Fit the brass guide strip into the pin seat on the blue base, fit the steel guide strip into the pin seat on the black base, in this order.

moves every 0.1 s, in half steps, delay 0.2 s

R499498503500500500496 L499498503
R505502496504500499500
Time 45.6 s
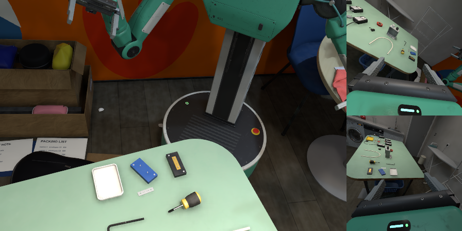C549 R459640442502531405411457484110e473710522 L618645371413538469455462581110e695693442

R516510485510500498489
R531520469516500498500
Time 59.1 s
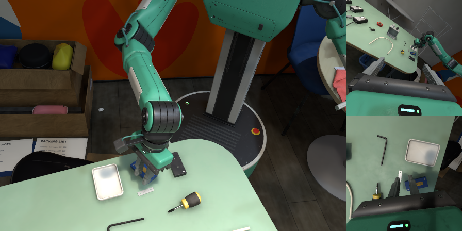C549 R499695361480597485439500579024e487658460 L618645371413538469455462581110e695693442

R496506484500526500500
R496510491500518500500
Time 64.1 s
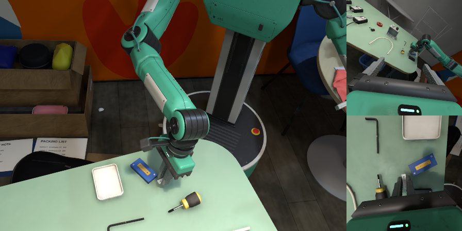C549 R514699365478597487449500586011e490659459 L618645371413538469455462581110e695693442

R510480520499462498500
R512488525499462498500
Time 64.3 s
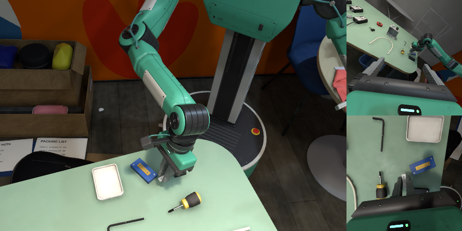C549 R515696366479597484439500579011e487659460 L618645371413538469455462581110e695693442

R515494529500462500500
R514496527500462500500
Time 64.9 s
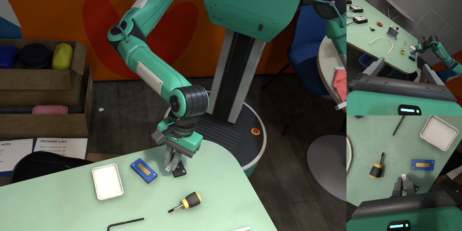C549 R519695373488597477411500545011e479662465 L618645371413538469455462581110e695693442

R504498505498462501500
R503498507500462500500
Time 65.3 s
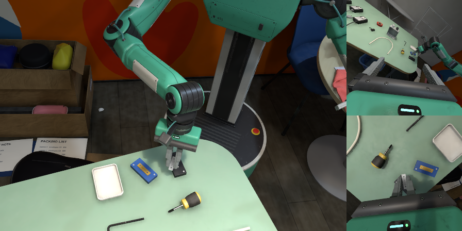C549 R520695373495597475402500518011e475661467 L618645371413538469455462581110e695693442

R510502522500462500500
R514506525498462501500
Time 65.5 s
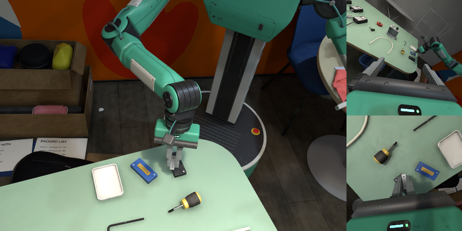C549 R520694374500597474400500503011e473661468 L618645371413538469455462581110e695693442

R513512523498464501500
R508520521499468498500
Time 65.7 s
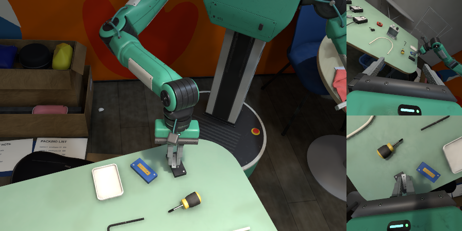C549 R522695377503597474401500488011e472662470 L618645371413538469455462581110e695693442

R505522513499474498500
R502518506500480500500
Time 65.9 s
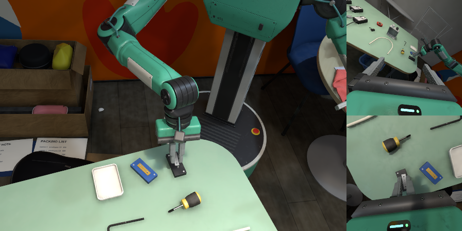C549 R523697379506597475403500475011e470663471 L618645371413538469455462581110e695693442

R501510504
R499504503500498500500
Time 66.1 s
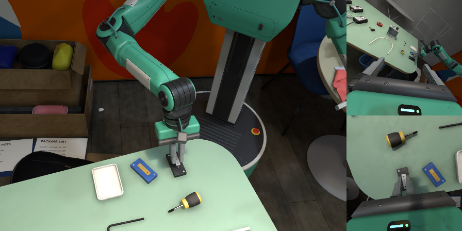C549 R524700380509596475406500466011e470664472 L618645371413538469455462581110e695693442

R499500503
hold
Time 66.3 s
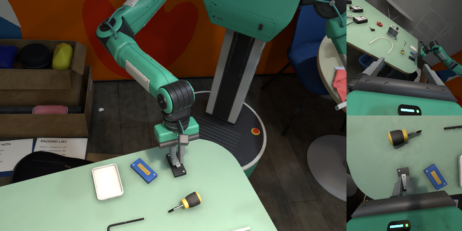C549 R524701380510597476407500463011e470664472 L618645371413538469455462581110e695693442

hold
R499498503
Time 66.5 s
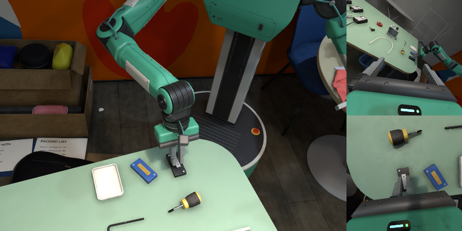C549 R524701380510597476407500464011e470664472 L618645371413538469455462581110e695693442

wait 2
R501502502500498500500
R501506502
R501506502
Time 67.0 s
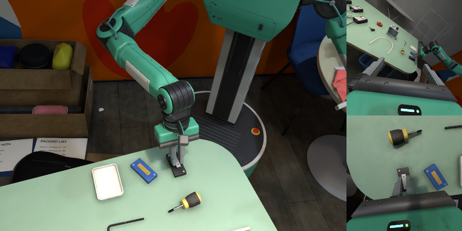C549 R524701380510597476407500463011e470664472 L618645371413538469455462581110e695693442

R498504501
R499502503
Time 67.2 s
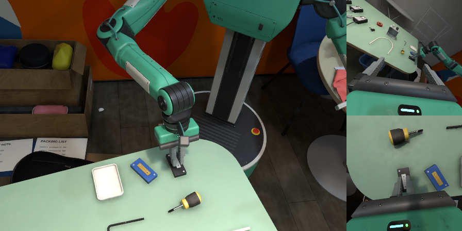C549 R524702380510597476407500463011e470665472 L618645371413538469455462581110e695693442

R499502503
R499502503
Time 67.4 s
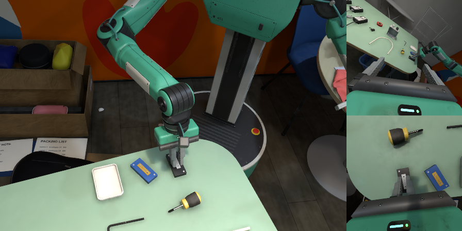C549 R524703379510597476407500463011e470665472 L618645371413538469455462581110e695693442

hold
hold
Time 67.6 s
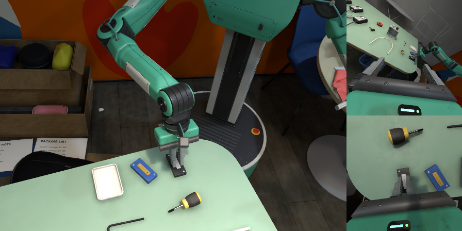C549 R524703379510597476407500463011e470665472 L618645371413538469455462581110e695693442

hold
R499500503
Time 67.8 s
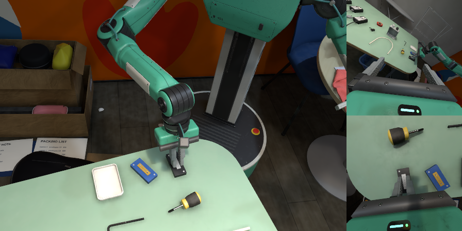C549 R524703379510597476407500463011e470665472 L618645371413538469455462581110e695693442

R499504503
hold
hold
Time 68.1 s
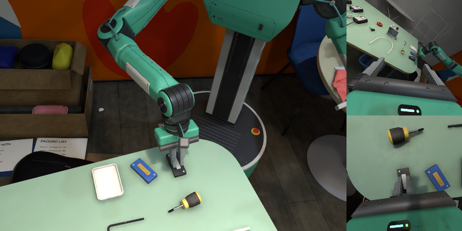C549 R524703379510597476407500463011e470665472 L618645371413538469455462581110e695693442

hold
R499498503500500500513
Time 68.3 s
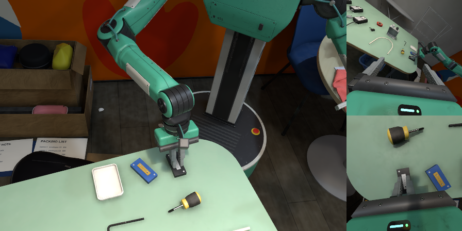C549 R524704379510597476407500463011e470665472 L618645371413538469455462581110e695693442

hold
hold
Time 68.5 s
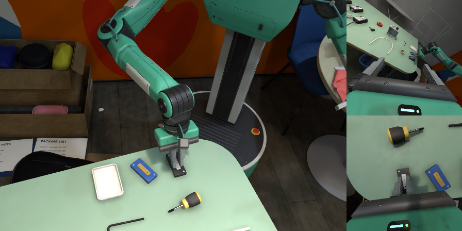C549 R524704379510597476407500463011e470665472 L618645371413538469455462581110e695693442

hold
R499490503
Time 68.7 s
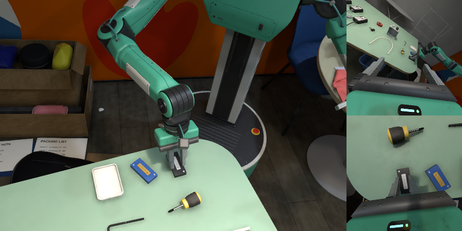C549 R524704379510597476407500463024e470665472 L618645371413538469455462581110e695693442

R499476503
R497454510498500501505
R492430524
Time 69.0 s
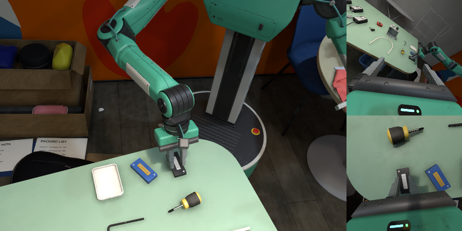C549 R524703379510597476407500463024e470664472 L618645371413538469455462581110e695693442

R486416537500498500532
R482416548e471476513
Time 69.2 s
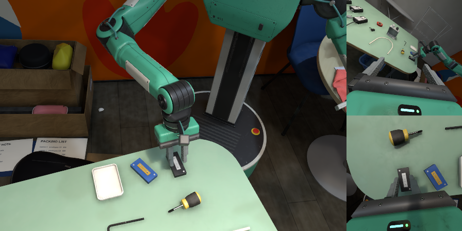C549 R524697381509597476407500463029e468662472 L618645371413538469455462581110e695693442

R482426548500500500527
R487444539
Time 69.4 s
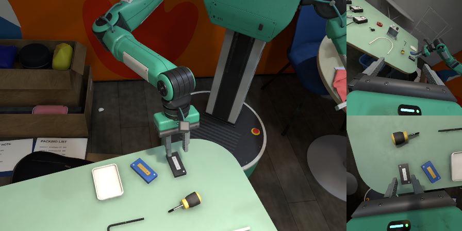C549 R522688385509597476407499462060e464659474 L618645371413538469455462581110e695693442

R490462525502500499503
R495478515
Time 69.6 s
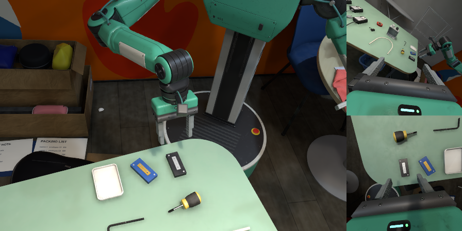C549 R520681390509596475407499463077e461657476 L618645371413538469455462581110e695693442

R497488508
hold
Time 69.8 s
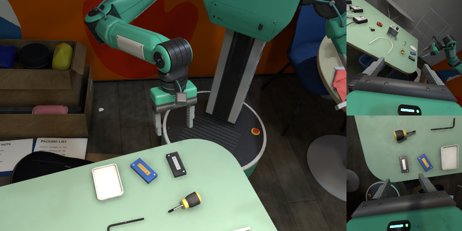C549 R519677392509597476407500463080e461656476 L618645371413538469455462581110e695693442

hold
hold
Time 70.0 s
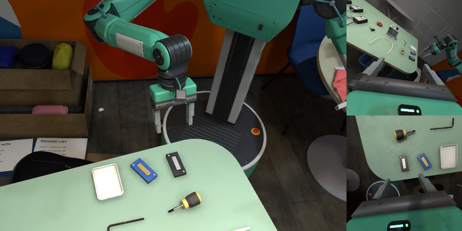C549 R519676392509597476407500463080e460655476 L618645371413538469455462581110e695693442

hold
hold
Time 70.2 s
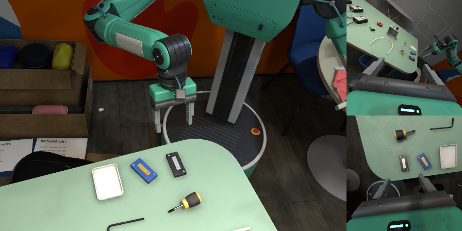C549 R519676392509597476407500463080e460655476 L618645371413538469455462581110e695693442

hold
hold
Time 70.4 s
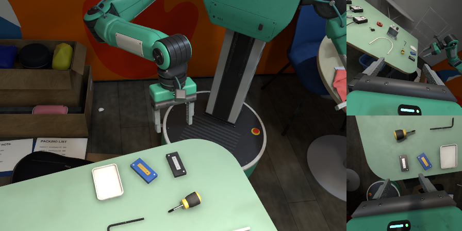C549 R519676392509597476407500463080e460655476 L618645371413538469455462581110e695693442

hold
hold
